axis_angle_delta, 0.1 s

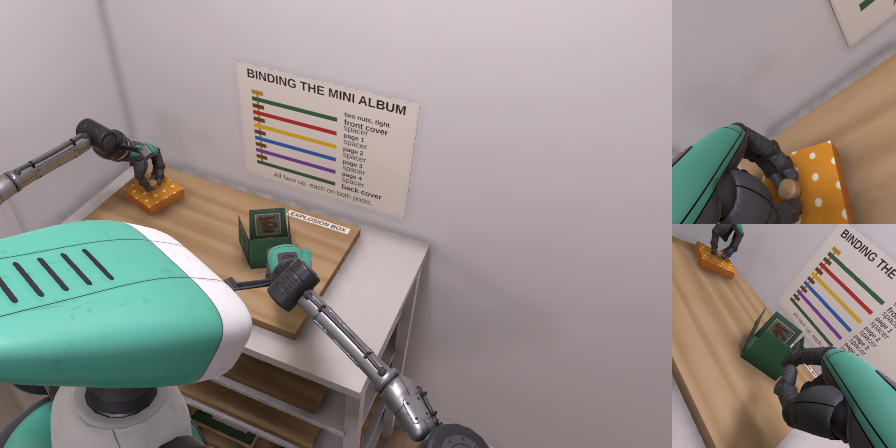R 426 179 122, 13 21 -97, 52 82 25, 0, tips 32 78 94, 29 110 122, 6 40 64, -10 38 59, -22 38 54. L 409 676 73, 2 1 -100, -88 -47 -2, 14, tips 15 -31 124, 24 -60 125, 6 -59 125, -10 -41 58, -21 -41 53. Base. Camera 15 -431 925, 50 56 -66, 76 -65 2

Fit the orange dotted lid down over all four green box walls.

right position: 0.0 0.0 0.0; thumb: 0.0 0.0 0.0; index: 0.0 0.0 0.0; middle: 0.0 0.0 0.0; ring: 0.0 0.0 0.0; little: 0.0 0.0 0.0
left position: 0.0 -0.1 3.3; rotation: -0.32 -0.06 -0.95 1.6; gripper: 0.0; thumb: 0.2 -1.7 -0.5; index: -0.1 0.9 -0.3; middle: -0.1 0.6 -0.3; ring: 0.0 -0.1 -0.2; little: 0.0 -0.1 -0.2
base: 0.0 0.0 0.0
